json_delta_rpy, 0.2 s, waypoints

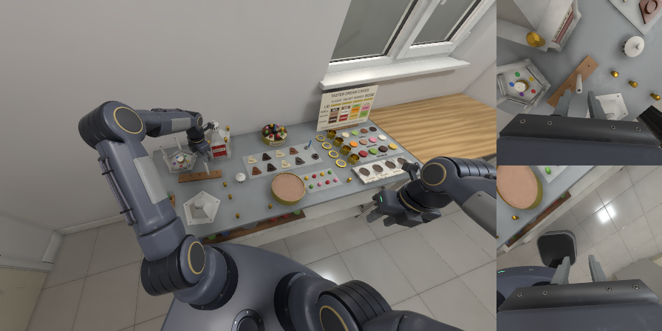R 301 -309 314, 0 0 -100, 0 -100 0, 35. L 516 366 161, -1 0 -100, -50 -87 0, 32. Base. Head 14 52. Camera 45 18 787, 60 15 -79, 24 -97 0

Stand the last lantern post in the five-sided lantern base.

{"right": {"position": {"x": 0.0, "y": 0.1, "z": 0.0}}, "left": {"position": {"x": -0.4, "y": 0.8, "z": -11.7}, "rotation": {"roll": 0.1, "pitch": -0.4, "yaw": -0.5}}, "base": {"forward": -0.1, "left": -0.1, "turn_left": 0.0}}
